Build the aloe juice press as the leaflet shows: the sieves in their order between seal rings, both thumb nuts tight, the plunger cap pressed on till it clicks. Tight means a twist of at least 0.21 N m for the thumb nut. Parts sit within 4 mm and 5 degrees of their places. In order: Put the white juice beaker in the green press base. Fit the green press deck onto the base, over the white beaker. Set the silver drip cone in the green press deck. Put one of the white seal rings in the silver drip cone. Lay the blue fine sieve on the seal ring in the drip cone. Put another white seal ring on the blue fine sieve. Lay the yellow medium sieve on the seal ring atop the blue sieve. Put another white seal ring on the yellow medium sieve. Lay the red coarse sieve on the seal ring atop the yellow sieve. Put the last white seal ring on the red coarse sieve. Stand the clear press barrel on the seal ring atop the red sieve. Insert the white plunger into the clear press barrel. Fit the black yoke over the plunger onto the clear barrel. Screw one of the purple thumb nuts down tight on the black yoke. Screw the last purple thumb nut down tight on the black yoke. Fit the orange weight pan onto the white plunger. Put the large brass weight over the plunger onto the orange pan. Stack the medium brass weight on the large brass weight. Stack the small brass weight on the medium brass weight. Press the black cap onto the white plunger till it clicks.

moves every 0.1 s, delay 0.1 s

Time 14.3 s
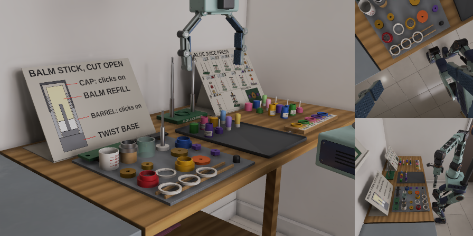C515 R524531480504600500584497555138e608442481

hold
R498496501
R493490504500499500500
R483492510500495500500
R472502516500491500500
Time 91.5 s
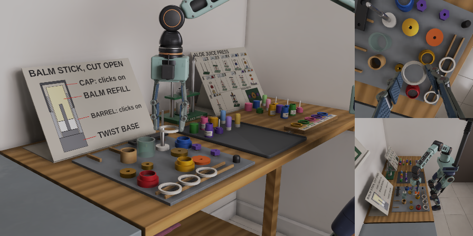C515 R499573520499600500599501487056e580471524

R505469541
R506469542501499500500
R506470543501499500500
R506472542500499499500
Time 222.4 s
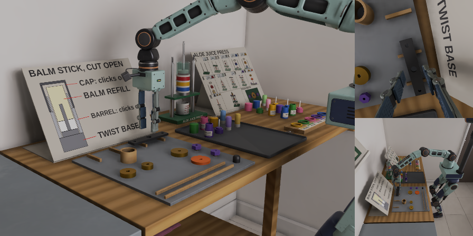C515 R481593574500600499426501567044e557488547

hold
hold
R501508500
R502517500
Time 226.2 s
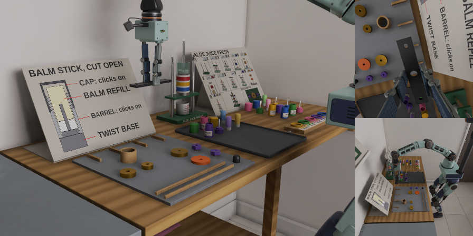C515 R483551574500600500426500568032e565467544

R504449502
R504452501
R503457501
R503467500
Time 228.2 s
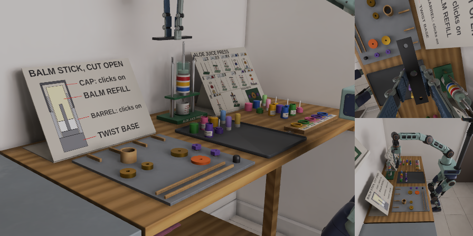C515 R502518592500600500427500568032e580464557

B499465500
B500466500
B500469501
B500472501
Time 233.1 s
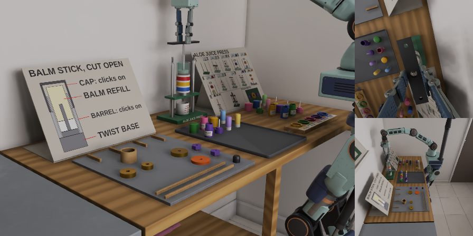C515 R511529660500600500427500568032e592462627

R500522500
R500517500
R500511500
R500509500
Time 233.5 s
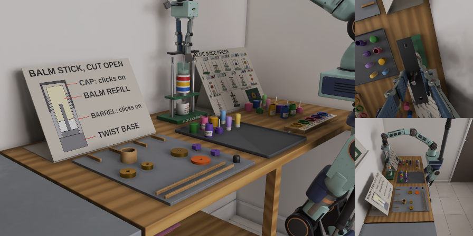C515 R511538660500600500427500568032e593462628

R500509500
R500511500
R500514500
R500513500
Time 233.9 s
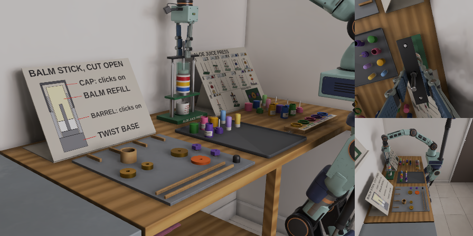C515 R511542660500600500427500568032e592462628

R500509500
R500505500
hold
hold
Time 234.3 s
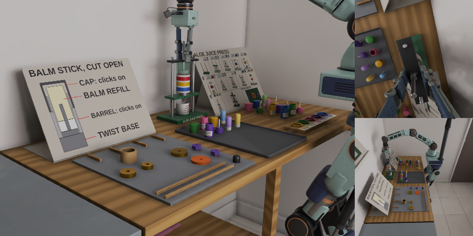C515 R511546660499600500427500568032e592463629

hold
R500501500500500499515
R500501500500500499507
hold
hold
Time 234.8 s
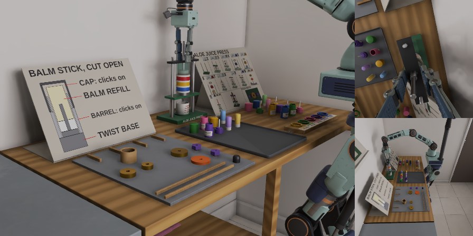C515 R511546660500600499427500568039e592463629

R500493500
R500482500
R500468499
R500455499
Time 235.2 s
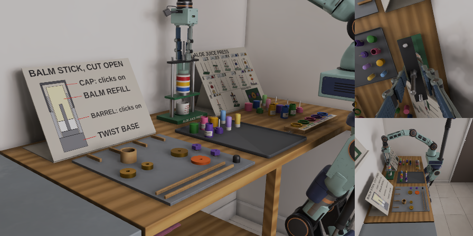C515 R511542660500600500427500568039e592463629

R501452496500499500500
R502456488500498500500
R503470476500497500500
R503485462500495500500
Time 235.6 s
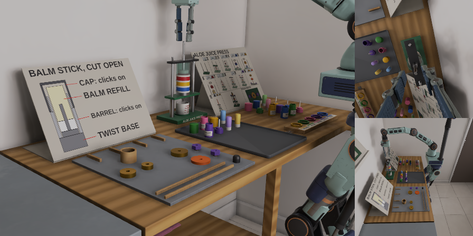C515 R511523658500600500426500567039e593460626

R504501453500495499500
R505512449500495499500
R505519450500494500504
R505523453500494500500
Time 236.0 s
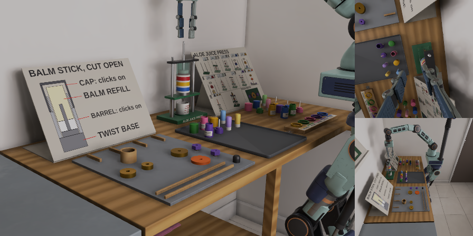C515 R513522639500600500421500562039e598449618

R505526453499493500500
R504528454499493500500
R504529455499493500497
R504531455500493500500
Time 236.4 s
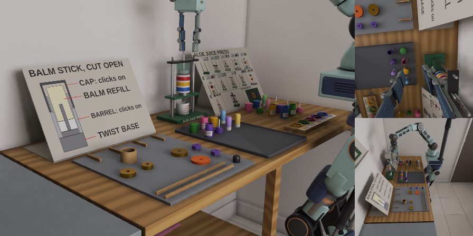C515 R515533618500600500415500553043e601444611

R504531458500494500500
R504532458499494500500
R504533458499493500500
R504534459500493500500
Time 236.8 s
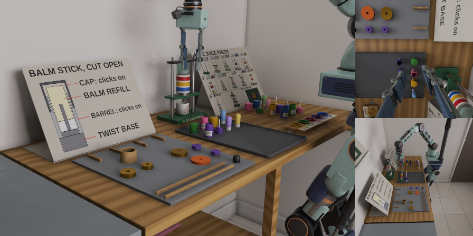C515 R517547599500600500410500544040e598445605

R503534460500493500500
R503535460500493500500
R504537461500494500500
R504538462499494501500
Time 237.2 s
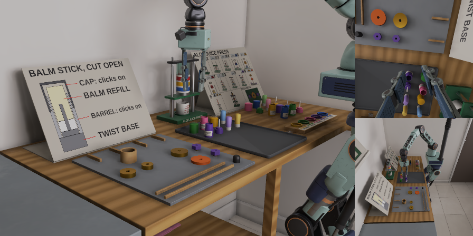C515 R518562581501600500406500534040e593449598

R503538464499494501500
R503540465500495500500
R503539467500495500500
R502536474500496501500
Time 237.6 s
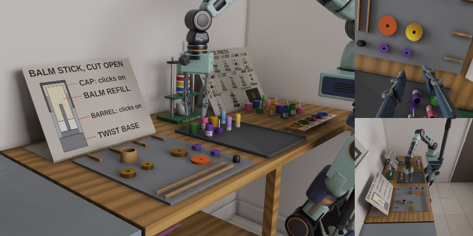C515 R520580564501600500403501526040e586458590

R502529483499497501500
R501522490
R500512495
R500504498
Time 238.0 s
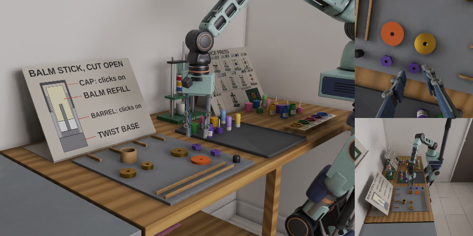C515 R521593556500600500402500521040e581466585

hold
R500500501
hold
hold
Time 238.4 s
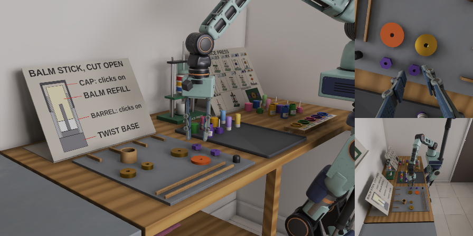C515 R521594555500600499402500521040e581467585

R500506500
R500512501
R500515501
R500514501
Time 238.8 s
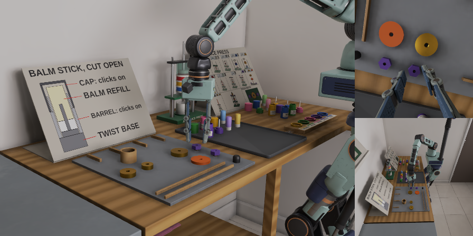C515 R521597556500600499402500521040e580468585

R500511501
R500508500
hold
R500501500
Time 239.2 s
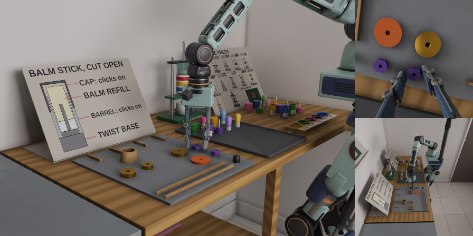C515 R521602556500600499402500521040e578471585

R500500501501500500483
hold
R500500499500500500500
hold
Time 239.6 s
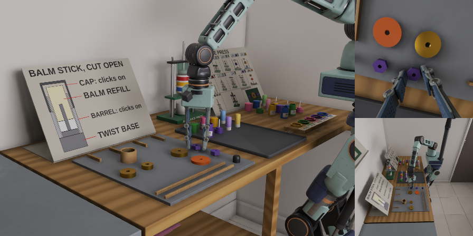C515 R521602556500600500402500521031e578472584

R500500500
hold
R500499500500500500495
R500492500
R500485500
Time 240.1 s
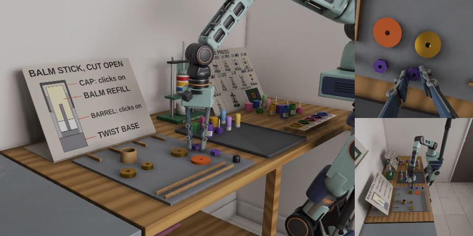C515 R521602556500600500402500521027e578472584

R500479500
R500478500
R500483500
R501489500
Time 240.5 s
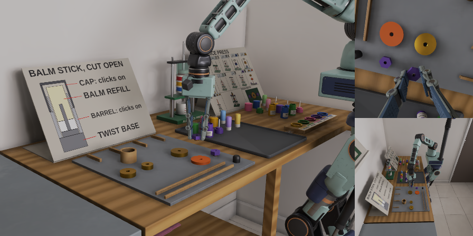C515 R521593556500600500402500521027e581466585

hold
R500499500
hold
hold
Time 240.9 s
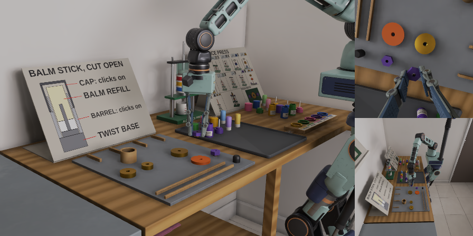C515 R521591556500600500402500521027e582465585

R500488502500499500500
R500476507500498500500
R500465516500497500500
R500460526500496500500
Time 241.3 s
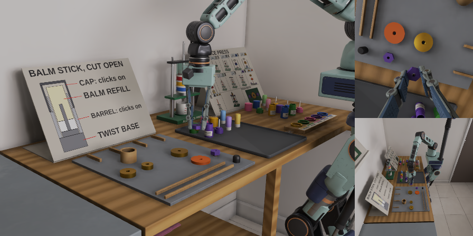C515 R521584558500600500402500519027e583461587

R501458532500494500500
R501460535500494499500
R501463537500494499500
R500465539500493499500
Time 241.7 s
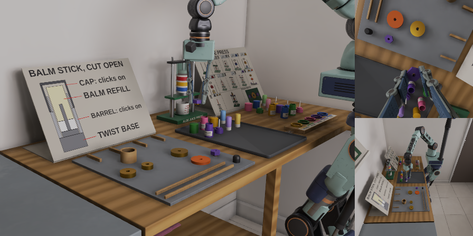C515 R521566572500600500401500511027e591451596

R500466541500493499500
R500466542501493500500
R501469542501493500500
R500469542500493500500
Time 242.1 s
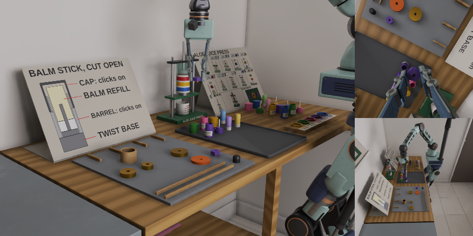C515 R521551590499600500400499500027e599444605

R499470544500492499500
R500471545500492499500
R501473545500493500500
R501474546501493500500
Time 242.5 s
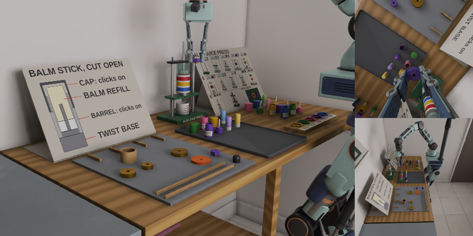C515 R521538610500600499401500488027e604442613

R500475547501492500500
R500477547501492500500
R500478548500493500500
R500480548500493500500
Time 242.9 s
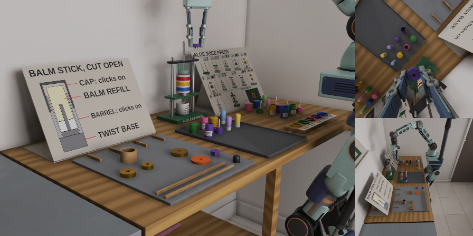C515 R521527631500600500403500476027e608442620

R500483549501493500500
R500486551501494500500
R501491552500494500500
R501498551500494500500
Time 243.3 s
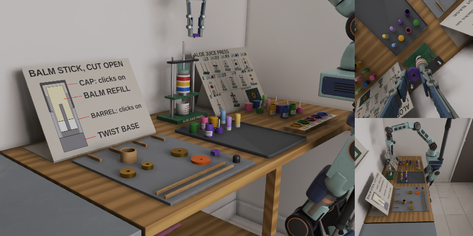C515 R522519653500600500406500467027e607446628

R500511544501495500500
R500522537501495500500
R499532523
R499535510501499500500
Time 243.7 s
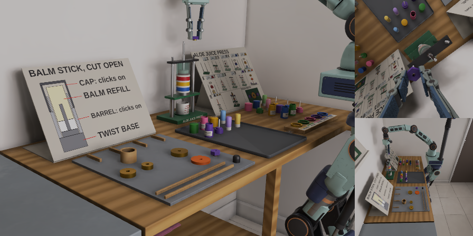C515 R522526671500600499409500459027e603456636

R500528502501499500500
R500518500
R500508500
hold
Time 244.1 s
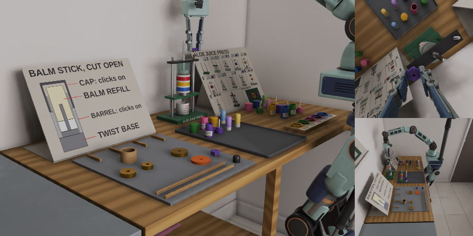C515 R522536672500600500409500458027e603458639

hold
hold
R500504500
R500508500
R500509500
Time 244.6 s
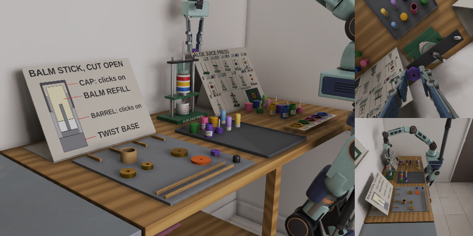C515 R522537672500600500409500458027e603458639

R500507500
R500505500
R500505500
R500506500
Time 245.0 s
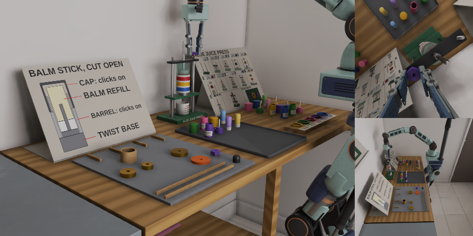C515 R522540672500600500409500458027e603459639

R500506500
hold
hold
R500501500500522500500
